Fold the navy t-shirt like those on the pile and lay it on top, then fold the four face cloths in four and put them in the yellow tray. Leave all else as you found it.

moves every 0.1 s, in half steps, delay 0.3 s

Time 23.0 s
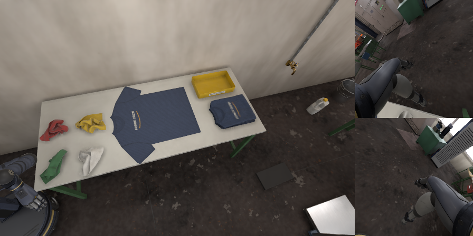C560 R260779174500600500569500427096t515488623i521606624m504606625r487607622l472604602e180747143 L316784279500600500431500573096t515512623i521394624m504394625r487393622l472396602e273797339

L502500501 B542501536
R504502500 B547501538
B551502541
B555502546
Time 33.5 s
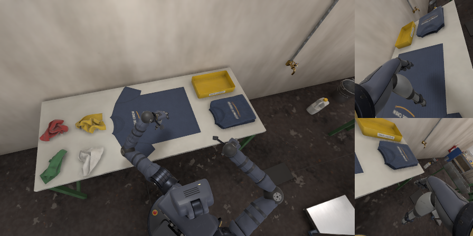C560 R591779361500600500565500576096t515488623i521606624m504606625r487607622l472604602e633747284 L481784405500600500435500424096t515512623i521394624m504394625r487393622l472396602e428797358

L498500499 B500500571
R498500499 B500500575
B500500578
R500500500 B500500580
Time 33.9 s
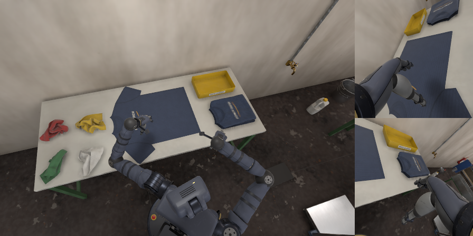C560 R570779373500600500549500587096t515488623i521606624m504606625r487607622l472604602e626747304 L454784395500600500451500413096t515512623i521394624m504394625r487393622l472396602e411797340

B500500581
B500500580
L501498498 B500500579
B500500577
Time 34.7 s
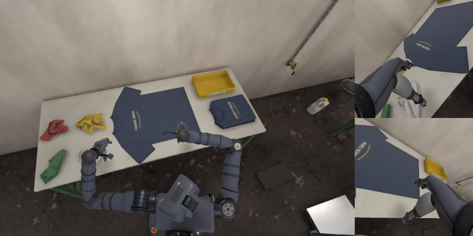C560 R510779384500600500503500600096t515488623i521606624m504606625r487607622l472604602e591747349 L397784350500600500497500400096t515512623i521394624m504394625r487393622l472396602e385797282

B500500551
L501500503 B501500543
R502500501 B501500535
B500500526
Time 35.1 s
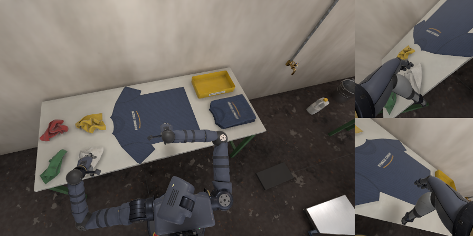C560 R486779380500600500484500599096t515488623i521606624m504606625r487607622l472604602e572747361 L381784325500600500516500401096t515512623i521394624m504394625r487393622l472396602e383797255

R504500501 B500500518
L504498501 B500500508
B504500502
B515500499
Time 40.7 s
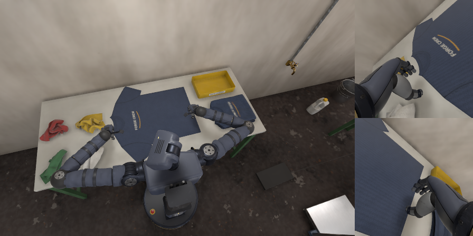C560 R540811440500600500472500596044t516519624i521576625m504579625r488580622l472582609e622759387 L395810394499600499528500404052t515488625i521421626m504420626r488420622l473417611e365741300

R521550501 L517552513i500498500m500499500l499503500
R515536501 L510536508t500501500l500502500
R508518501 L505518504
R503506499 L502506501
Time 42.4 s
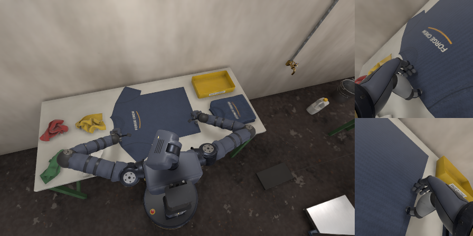C560 R548833441500600500472500596050t515514624i521579625m504579625r488580622l472582609e625763381 L402833399500600500528500404050t515486625i521421625m504421625r488420622l472418609e366737325

hold
hold
hold
hold
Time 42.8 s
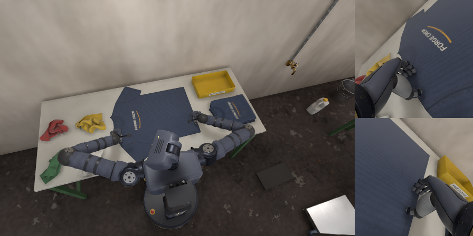C560 R548835441500600500472500596050t515514624i521579625m504579625r488580622l472582609e624764382 L402835399500600500528500404050t515486625i521421625m504421625r488420622l472418609e367737328

R500502500 L500504500
R500504500 L500506500
R500506500 L500506500
R500506500 L500506500
R500506500 L500506500
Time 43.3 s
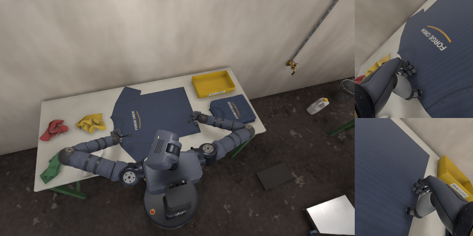C560 R548835441500600500472500596050t515514624i521579625m504579625r488580622l472582609e624764382 L402835399500600500528500404050t515486625i521421625m504421625r488420622l472418610e367737328

R500506500 L500506500
R498506499
R498508499 Lm500499501
R500508500 L500506500
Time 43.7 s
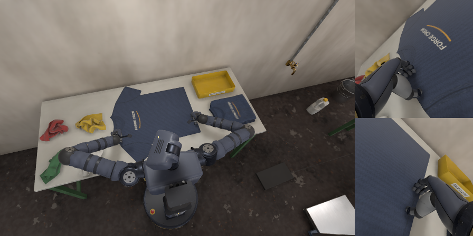C560 R548836441500600500472500596050t515514624i521579625m504579625r488580622l472582609e624765382 L402836399500600500528500404050t515486625i521421625m504421625r488420622l472418609e367738328

R500508500498500499500
L500506500498500499500
R500506500 Li501499501
Rm500501501 Lt500499500
Ri501500501 Lm499498500
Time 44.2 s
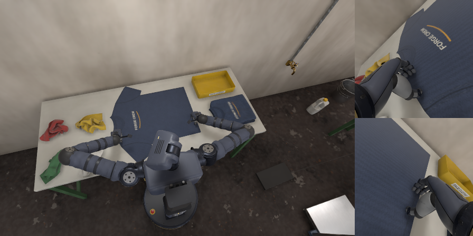C560 R548836441500600500472500596050t515515624i521579625m504579625r488580622l472582609e624765383 L402836399500600500528501404050t515486625i521421625m504421625r488420622l472418609e367738329

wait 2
Li500499500
Rt500501500i500498500m500499500r500494500l500495500 Lt500498499i500502499r500505500l500505500
Rt501510499i500494499m500497499r500493500l500493500 Lt500490499i500506499m500502500r500507500l500507500
Rt501518497i500490498m500495499 Lt501482497i500510498m501505499
Rt501520497i500489498m500494499r500496500l500497500 Lt501479496i500512498m501506499
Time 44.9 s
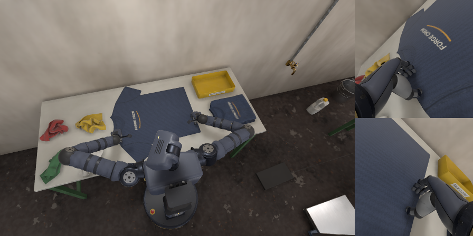C560 R548836441500600500472500596050t515514624i521579626m504579625r488580622l472582609e624765382 L402836399500600500528501404050t515486625i521421626m504420625r488420622l472418609e367738329

Rt501519496i500488498m500493499r500496500l500497500 L499506497t502479495i500513498m500508499r500504500l500503500
R501506498t501511498m500494500r500495500l500495500 L499506497t501488497i500510499m500506500r500505500l500505500
Rt500502500i500495500r500494500l500494500 Lt500498500i500506500r500506500l500506500
Rt499495502m500498501r500494500l500494500 L501506498t499505503i500502501m500502501r500506500l500506500
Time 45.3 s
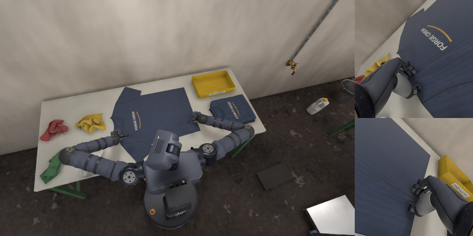C560 R548837441500600500472500596029t516529622i521571624m504574624r488573622l472575609e624765382 L402837399500600500528500404028t516470622i521429624m504425624r488427622l472425609e367738329

R500506500t499493503i500500501r500495500l500495500 Lt499508503i500500501r500505500l500505500
Rt499493502r500496500l500496500 Lt499507503r500504500l500504500
Lm500500501
Rt500494501i500502501m500501501r500502500l500502500 L501508498t499505501i500497501m500499501r500499500l500499500
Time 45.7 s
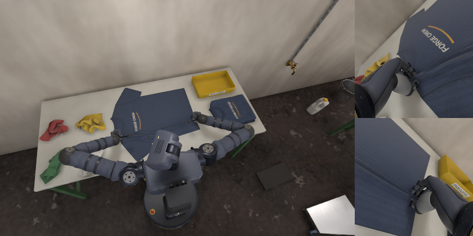C560 R548837441500600500472500596015t516537621i521565624m504568624r488567622l472569609e624765383 L402837399500600500528500404012t517462621i521437624m504432624r488433622l472431610e367738329

Rt500492502i500505501m500503501r500506500l500506500 Lt499508501i500494501m500497501r500494500l500494500
Rt500491502i500506501m500504501r500508500l500508500 Lt499510501i500493501m500496501r500492500l500492500
Rt500492501i500507501 Lt500509501i500492501
Rt500492501i500506501m499504501 Lt500507501i500493501m500496501
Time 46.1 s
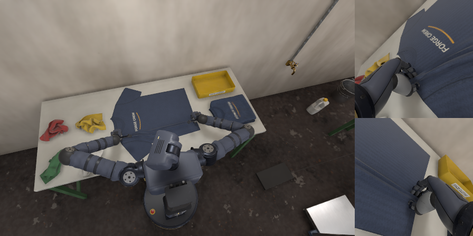C560 R547837441500600500472500596019t515531623i521565624m504567624r488564622l472565609e624765383 L402837399500600501528501404018t516468623i521436624m504433624r488436622l472434610e367738329

R502508501t500493501 L500508500t500506501i500494501
Rt500494501i500504501 Li501494501
Rt500499500i500501500m500501500r500496500l500496500 L498506499t501500501i500497501r500504500l501504500
Rt500509498i500495499m500498499r500494500l500494500 Lt501489498i500504500m500502500r500505500l500505500
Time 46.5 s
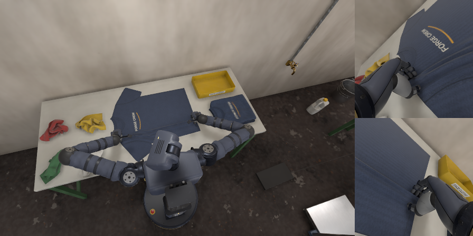C560 R547836441500600500472500596030t515525624i521570625m504570625r488571622l472573609e624765383 L402837399500600500528501404030t515476624i521431625m504430625r488429622l472427610e367738329

Rt501518496i500491498m500495499 Lt502478495i500510498m500505499
Rt502526493i500487497m500493499 Lt503473491i500514496m500507498r500503500l500503500
R500506500t503526490i500486496m500493498 L501506498t503476491i500514496m500508498r500503500l500503500
Rt502519492i500488496m500494498r500497500l501497500 Lt501487495m500506499r500504500l500504500
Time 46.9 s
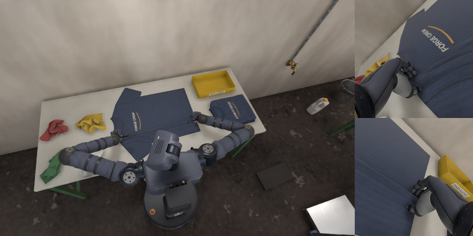C560 R548836441500600500472500596032t515524624i521571625m504571625r488568622l472570609e624765382 L402836399500600500528500404032t515476625i521429625m504429625r488432622l472430610e367738329

R501506498t501509497i500491498m500496500r500496500 L501506498t500494498i499507499
Rt500504499i500493498l500496500 Lt500497499i499505499m500503500r500503500l500503500
Rt500501500i500494499m500499501r500497500l500497500 Lt499500501i500504500r500503500l501503500
R500508500t500497502i500496500m500500501r500497500l500497500 L501508498t499503502i500502500m500501501r500503500
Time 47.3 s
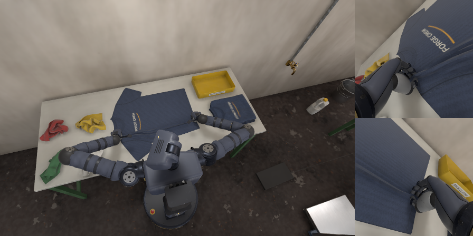C560 R548837441500600500472500596002t517545619i521562623m504563623r488565622l472567609e624765383 L402837399500600500528500404003t517455619i521439623m504436623r488436622l472434610e367738329

Rt499495502i500497500m500501501 Lt499505503i500500501m500500501l500502500
Rt499494503i500499501l500498500 Lt499506502r500502500l500502500
R501510498r500498500 Lr500502500
Rt500496502 L499508497m500500501l500502500
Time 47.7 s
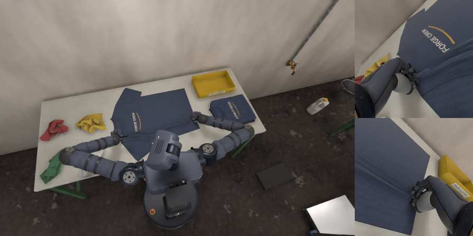C560 R548837442500600501472499596004t516542621i521561624m504561624r488560622l472562609e624765383 L402837400500600501528501404005t516459621i521440624m504438624r488440622l473438610e367738329

R501510498t500502499i500497499m500499500l500499500 Lt500498500i500501500m500501500
R501508498t501509497i499493498m500497500r500499500l500499500 Lt501489497i500506499m500503500
Rt501513495i499492497m500496499 Lt502480492i500510497m500505498
Rl500499500 Li500510497m500505499r500501500
Rt502517493i500489497m500496499r500499500l500499500 Lt503479490i499512496m500507498r500502500l500501500
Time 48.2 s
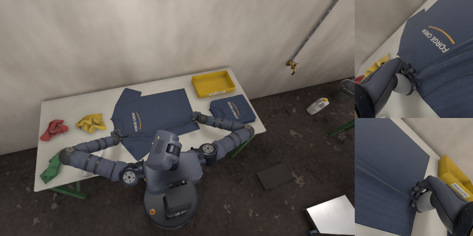C560 R548837442500600501472499596007t516539623i521560625m504561624r488558622l472560609e624765383 L402837399500600501528501404009t516463623i521440624m504438624r488442622l472440610e367738329

Rt503524488i500485495m501494498 L501506498t503477488i499514495
R500508500t504525488 Lt503475487i499515494m500508497
R500510500t504525487i499484494m500494498r500498500l500498500 L499508497i500516494r500502500l500502500
Rt503526487i499484494m500493498 Lt503474487m501508497
R501508498i499483493m500493497r500498500l500498500 Li499516494
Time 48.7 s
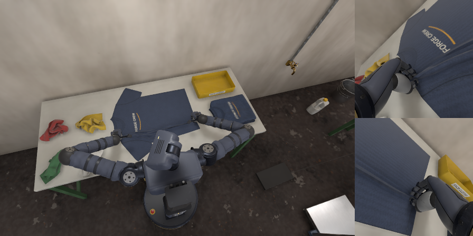C560 R548837441500600500472500596001t516542622i521558624m504558624r488557622l472559609e624765382 L402837399500600500528501404001t516458622i520442624m504441624r488443622l472441610e367738329

Rm500493497r500498500l500498500 Lm501509497r500502499
Rt504526486i498482493m500492497 Lt503473486i498517493r500503499l500501500
L500508500498500499500
Lm500509496
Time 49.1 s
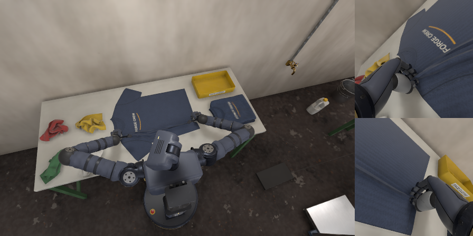C560 R548837441500600500472499596000t516543622i522558625m504558624r488555622l472557609e624765382 L402837399500600501528501404001t516458622i522442625m505441624r488443622l472443610e367738329

Rt504527486r500499500l500499500
Rm501492497 L499508497
hold
Ri498482493
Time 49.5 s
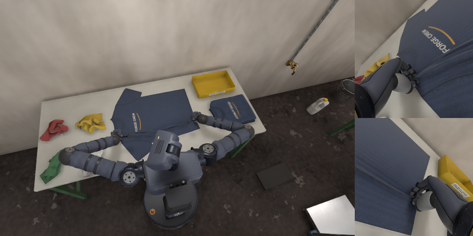C560 R548837441500600500472499596000t516543622i522557625m504557624r488553622l472555609e624765382 L402837399500600501527500404001t516458622i520442625m504442625r487445622l472444610e367738329

Rr500499500
Rt504528485
R500510500i497482492m500491496l501499500
hold
Ri498481492
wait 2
Rr500499500
